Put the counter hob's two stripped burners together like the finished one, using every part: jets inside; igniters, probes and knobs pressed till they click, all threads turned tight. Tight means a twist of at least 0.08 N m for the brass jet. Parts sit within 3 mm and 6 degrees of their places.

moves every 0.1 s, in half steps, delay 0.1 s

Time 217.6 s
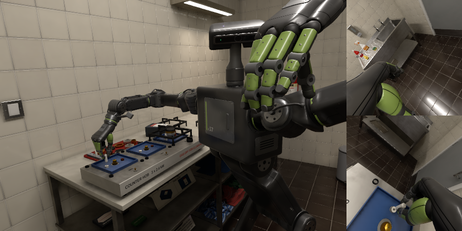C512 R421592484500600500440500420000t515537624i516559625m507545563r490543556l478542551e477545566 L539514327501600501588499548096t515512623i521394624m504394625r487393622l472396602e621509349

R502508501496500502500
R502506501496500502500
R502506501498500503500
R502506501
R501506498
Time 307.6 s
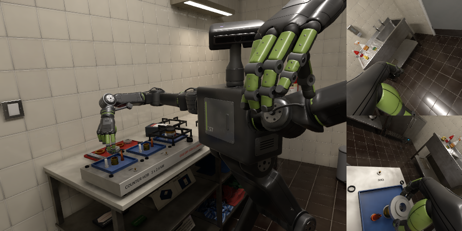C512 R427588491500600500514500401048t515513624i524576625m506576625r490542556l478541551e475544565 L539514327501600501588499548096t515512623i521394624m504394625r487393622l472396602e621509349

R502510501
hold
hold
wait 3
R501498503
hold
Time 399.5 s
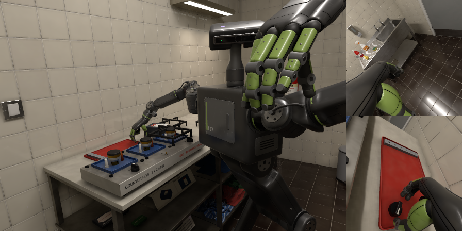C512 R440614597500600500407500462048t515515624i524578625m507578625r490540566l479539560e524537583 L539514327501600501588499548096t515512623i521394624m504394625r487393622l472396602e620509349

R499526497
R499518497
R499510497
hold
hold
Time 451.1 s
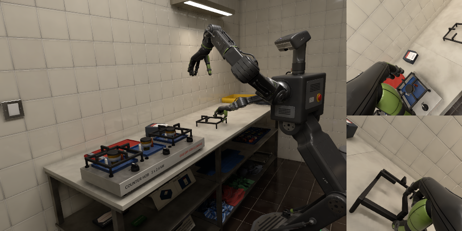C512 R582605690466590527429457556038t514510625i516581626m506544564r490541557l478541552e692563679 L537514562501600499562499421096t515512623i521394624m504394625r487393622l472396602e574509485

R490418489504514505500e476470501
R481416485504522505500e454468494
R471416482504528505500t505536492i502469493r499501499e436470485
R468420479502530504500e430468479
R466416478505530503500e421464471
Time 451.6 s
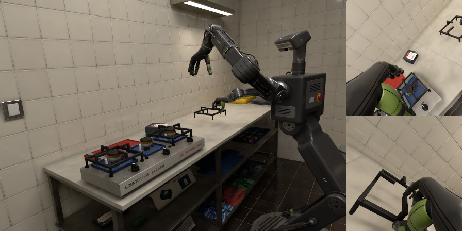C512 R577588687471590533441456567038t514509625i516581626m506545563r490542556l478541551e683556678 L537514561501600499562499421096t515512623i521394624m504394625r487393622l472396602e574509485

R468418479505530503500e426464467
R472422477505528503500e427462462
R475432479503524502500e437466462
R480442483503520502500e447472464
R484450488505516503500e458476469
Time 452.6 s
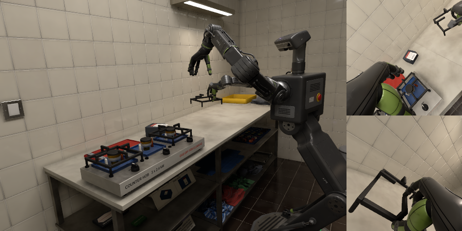C512 R566564681483589542466455582038t516509625i516581626m506545563r490543556l478541551e657542663 L537514561501600499562499421096t515512623i521394624m504394625r487393622l472396602e574509485

hold
R504492498
hold
B500504503
B499510507
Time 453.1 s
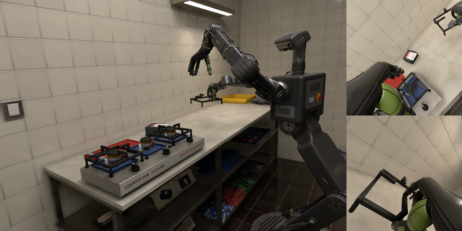C512 R566564680482589542466454582038t516509625i516581626m506545563r490543556l478541551e656543663 L537514561501600499562499421096t515512623i521394624m504394625r487393622l472396602e574509484

R500492496506500502500 B497517512
B496524517
B495530523
B494536527
B493541531
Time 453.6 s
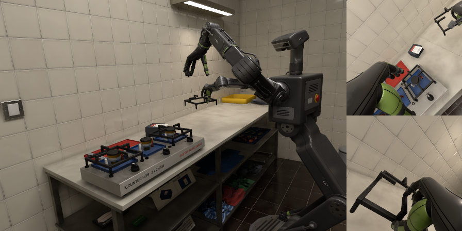C512 R551564665479589542461454579038t516509625i516581626m506545563r490543556l478541551e644543655 L530514544501600499566499425096t515512623i521394624m504394625r487393622l472396602e571510472

B492546534
B492550537
B491553539
B490554541
B490556542
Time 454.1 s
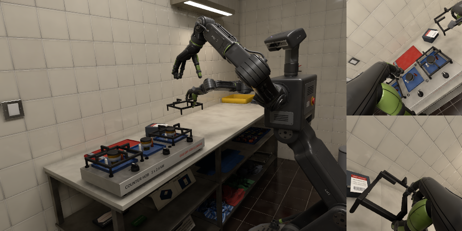C512 R517564623474589538449454573038t516509625i516581626m506545563r490543556l478541551e610543625 L514514500501600500577499436096t515512623i521394624m504394625r487393622l472396602e567509433

B490557542
B490557542
B490556542
B491554540
B491551538
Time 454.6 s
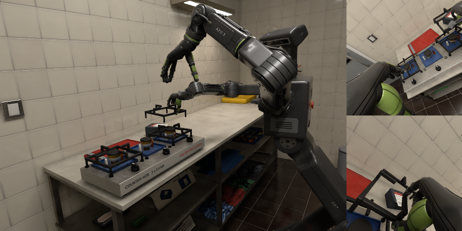C512 R490564574468589534439454564038t516509625i516581626m506545563r490543556l478541551e582543591 L507514453501600500586499449096t515512623i521394624m504394625r487393622l472396602e569509395

B492547535
B493542531
B494537528
B494532524
B496526519
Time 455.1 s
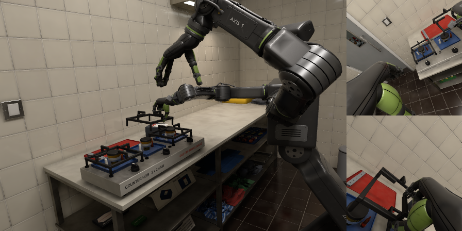C512 R476564537464589530432453556038t516509625i516581626m506545563r490543556l478541551e565543565 L506514418501600500591499459096t515512623i521394624m504394625r487393622l472396602e574509368

B497519514
B498512509
hold
hold
hold
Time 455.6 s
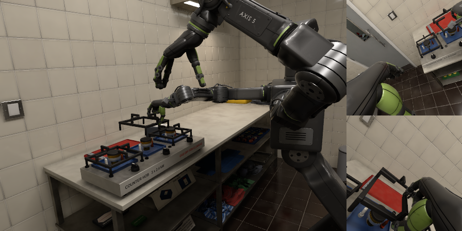C512 R473564527463589529430453554038t516509625i516581626m506545563r490543556l478541551e561543557 L506514409501600500592499461096t515512623i521394624m504394625r487393622l472396602e576509361

hold
hold
R504492493502500504500
hold
hold
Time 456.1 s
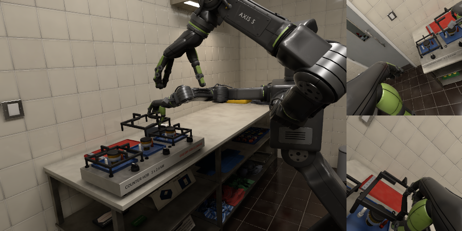C512 R473564527463589529430454555038t516509625i516581626m506545563r490543556l478541551e561543557 L506514409501600500592499461096t515512623i521394624m504394625r487393622l472396602e576509360

hold
R503500492
R499508483e493496481
R498522477502498501500e493494481 L504498498
R497532482e497504486
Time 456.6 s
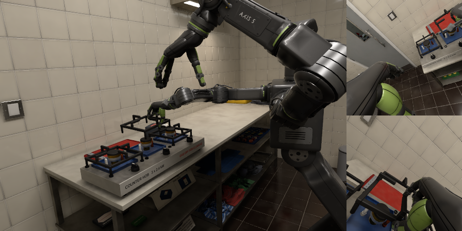C512 R472567525464589528430454554038t516509625i516581626m506545563r490543556l478541551e560542554 L506514410501600500592499461096t515512623i521394624m504394625r487393622l472396602e576509360

R500548488501498503500e496522488
R502554497e500530496
R503548502e500530496
R505536503e500526496
R506524502e499514494
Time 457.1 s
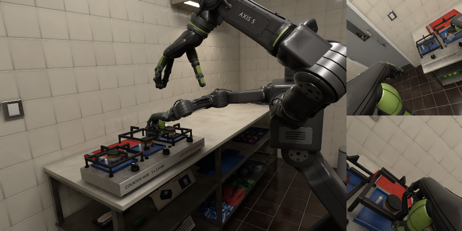C512 R471582523464589527429455554038t516509625i516581626m506545563r490543556l478541551e560549554 L506514410501600500592499461096t515512623i521394624m504394625r487393622l472396602e576509360

R506514499
R504502498
hold
hold
hold
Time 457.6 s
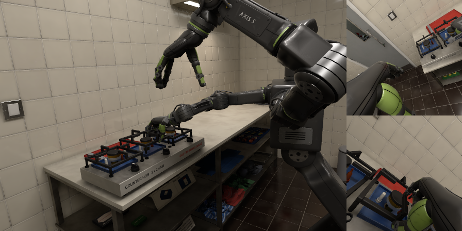C512 R471585523464589528429455554038t516509625i516581626m506545563r490543556l478541551e560551553 L506514409501600500592499461096t515512623i521394624m504394625r487393622l472396602e576509360

hold
hold
hold
R506490499
hold
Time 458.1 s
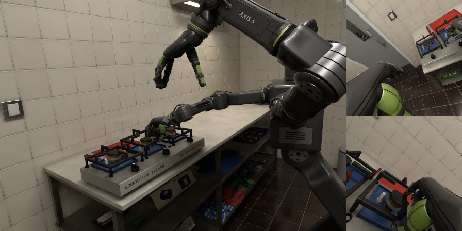C512 R472585523464589528429455554038t516509625i516581626m506545563r490543556l478541551e560551553 L506514409501600500592499461096t515512623i521394624m504394625r487393622l472396602e576509360

R504490500
hold
hold
R504494500
R506498502503502502500
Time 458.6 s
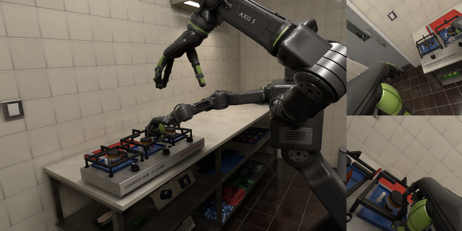C512 R472585523464589528429455554038t516509625i516581626m506545563r490543556l478541551e560550553 L506514409501600500592499461096t515512623i521394624m504394625r487393622l472396602e576509360

R506500502504502500500
R503500502504502500500
R503500502504502500500
R505502503504504500500
R506500502
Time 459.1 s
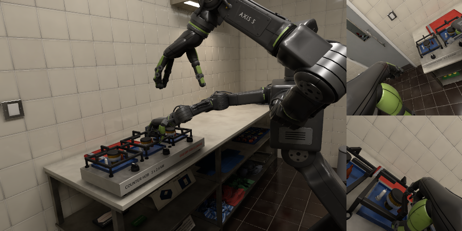C512 R472587524467589530429455555038t516509625i516581626m506545563r490543556l478541551e560551552 L506514409501600500592499461096t515512623i521394624m504394625r487393622l472396602e576509360

R504498500503502502500
R504498500
R504502500
R504502500
R504502500
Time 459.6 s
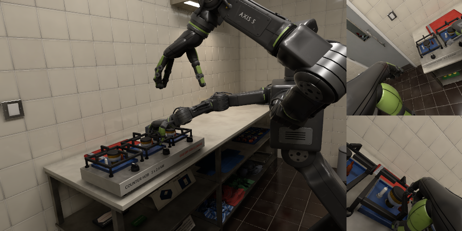C512 R472589524468590531430456555038t516509625i516581626m506545563r490543556l478541551e560553551 L506514409501600500592499461096t515512623i521394624m504394625r487393622l472396602e576509360

R504502500
R504502500t502538491i502471493
R504500500t502537492
R504500500
hold
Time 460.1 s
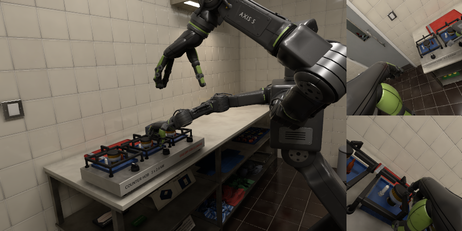C512 R472591524468589531430455555038t516510625i516581626m506545563r490543556l478541551e560554551 L506514409501600500592499461096t515512623i521394624m504394625r487393622l472396602e576509360

hold
hold
R504492500
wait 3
R504492500
hold
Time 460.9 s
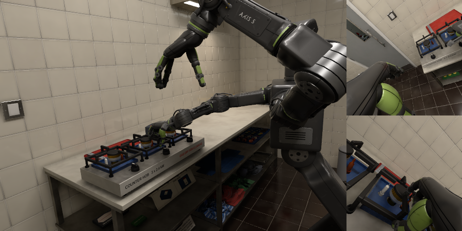C512 R472591524468590531430456555038t516510625i516582626m506545563r490543556l478541551e560554551 L506514409501600500592499461096t515512623i521394624m504394625r487393622l472396602e576509360

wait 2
R504496500500500500500t501526496i501478496
Rt500508500i500493500
Rt500499500i500501500
R504498500t500497500i500503500
Rt500495500i500505500m500500501r500500501
Rt500491500i500511500m500499505r500497503l500499504
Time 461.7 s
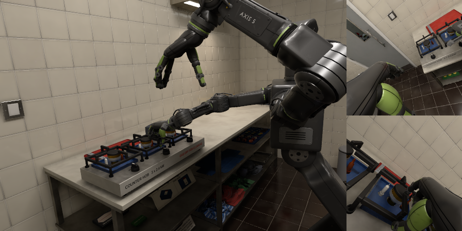C512 R472591524468590530429456556043t516507625i516585626m506545563r490543556l478541551e560554551 L506514409501600500592499461096t515512623i521394624m504394625r487393622l472396602e576509361

Rt499494500i499509500m500498507r500498506l500499503
Rt499498500i499503500m500499507r500499504l501498506
Rm500500506r500500503l501499504
Rr500500502l501499504
Rt500501500r500500502
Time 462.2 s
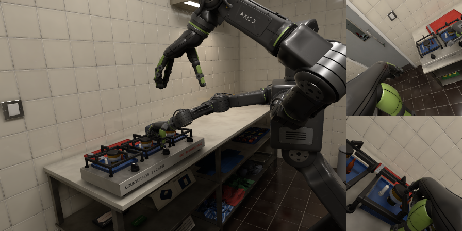C512 R472591524468590531429456555052t515501625i515592626m506543573r490540562l478539557e560554551 L506514409501600500592499461096t515512623i521394624m504394625r487393622l472396602e576509361

Rr500500502
Rm500500501r500500502
Rr500500502l500500501
Rr500500502
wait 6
R502500501
R501502503
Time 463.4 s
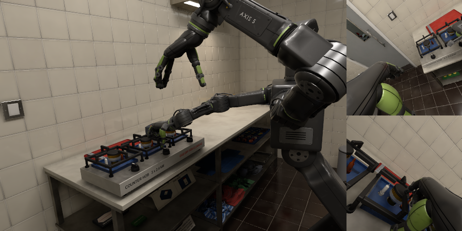C512 R472591524468590531430456555051t515502625i515592626m506543574r490540566l478539560e560554551 L506514409501600500592499461096t515512623i521394624m504394625r487393622l472396602e576509361

hold
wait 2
R503494502
R503476502
R504454500
R512432500
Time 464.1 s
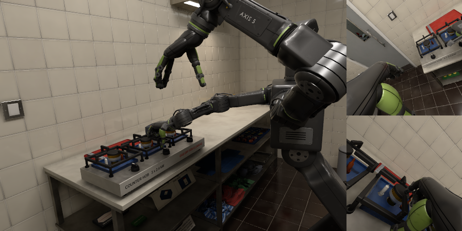C512 R472589524468590531430456556051t515502625i515592626m506543574r490540566l478539560e560552551 L506514409501600500592499461096t515512623i521394624m504394625r487393622l472396602e576509361

R523420501
R549420505e505458529
R575428505e512460544
R590436508e516468546
R594442506500500500500e516474539
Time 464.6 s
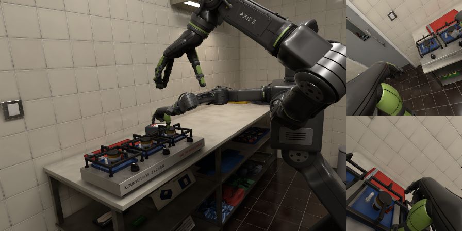C512 R484570524467590530430456555051t515502625i515592626m506543574r490540566l478539560e562543561 L506514409501600500592499461096t515512623i521394624m504394625r487393622l472396602e576509361

R595444504e518456538
R592446504e520436532
R582450505e521424523
R568462505e521430516
R550472504e518442509
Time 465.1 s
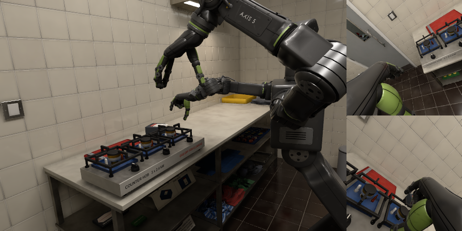C512 R506556525467589531430455555051t515502625i515592626m506543574r490540566l478539560e568527569 L507514409501600500592499461096t515512623i521394624m504394625r487393622l472396602e575509360

R532482502e514456504
R518490502e507474500
hold
hold
hold
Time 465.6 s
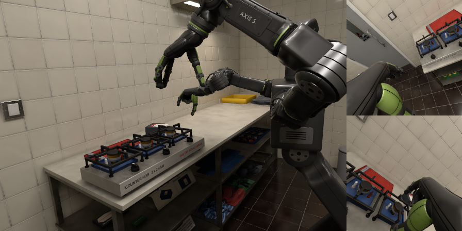C512 R512553526467589531430455555051t515502625i515592626m506543574r490540566l478539560e570521570 L506514409501600500592499461096t515512623i521394624m504394625r487393622l472396602e575509360

hold
hold
hold
R502500501
hold
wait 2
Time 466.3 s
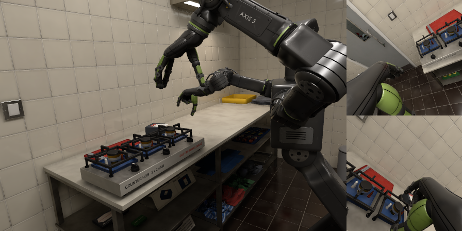C512 R512553526468590531429456555051t515502625i515592626m506543574r490540566l478539560e570521570 L506514409501600500592499461096t515512623i521394624m504394625r487393622l472396602e575509360

hold
hold
hold
hold
hold
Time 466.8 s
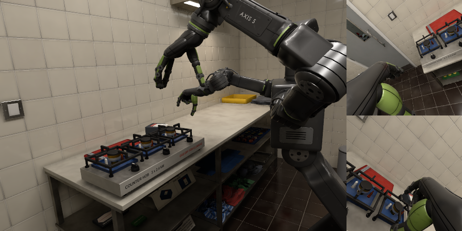C512 R512553526468590531429456555051t515502625i515592626m506543574r490540566l478539560e570521570 L506514409501600500592499461096t515512623i521394624m504394625r487393622l472396602e575509360

hold
hold
hold
hold
hold
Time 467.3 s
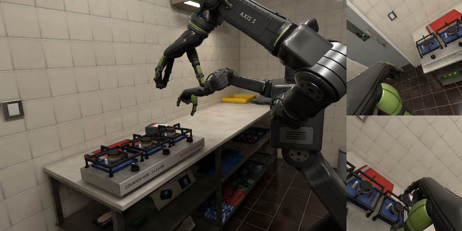C512 R512553526468590531429456555051t515502625i515592626m506543574r490540566l478539560e570521570 L506514409501600500592499461096t515512623i521394624m504394625r487393622l472396602e575509360

done
